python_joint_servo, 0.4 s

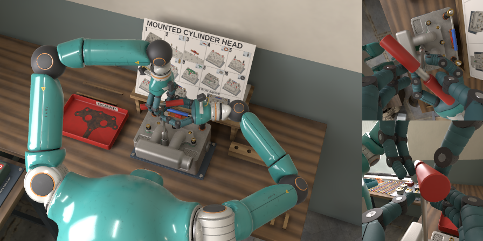R joints 58 50 -36 105 147 -55 20, 393 7 342, -28 96 0, 96 28 1, 22, tips 0 -20 145, 12 19 147, -12 19 147. L joints 138 45 -91 94 -51 87 50, 391 8 388, 1 0 -100, 92 -40 0, 39, tips 0 29 146, 12 -28 147, -12 -26 147. Torso joints 469. Base. Camera -427 -299 1531, 55 17 -82, 27 -96 -2
right.servo_j([1.011, 0.879, -0.631, 1.826, 2.563, -0.959, 0.354])
right.gripper.move(0.022)
right.move_thumb(0.000, -0.020, 0.145)
right.move_index(0.012, 0.019, 0.147)
right.move_middle(-0.012, 0.019, 0.147)
left.servo_j([2.411, 0.792, -1.590, 1.645, -0.897, 1.520, 0.875])
left.gripper.move(0.039)
left.move_thumb(0.000, 0.029, 0.146)
left.move_index(0.012, -0.028, 0.147)
left.move_middle(-0.012, -0.026, 0.147)
torso.move(0.469)
base.move(0.000, 0.000, 0.000)

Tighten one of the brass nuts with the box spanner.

right.servo_j([1.004, 0.873, -0.635, 1.818, 2.563, -0.963, 0.348])
right.move_middle(-0.012, 0.018, 0.147)
left.servo_j([2.294, 0.796, -1.443, 1.654, -0.976, 1.602, 0.133])
left.gripper.move(0.026)
left.move_thumb(0.000, 0.026, 0.146)
left.move_index(0.012, -0.024, 0.146)
left.move_middle(-0.012, -0.027, 0.147)
torso.move(0.471)
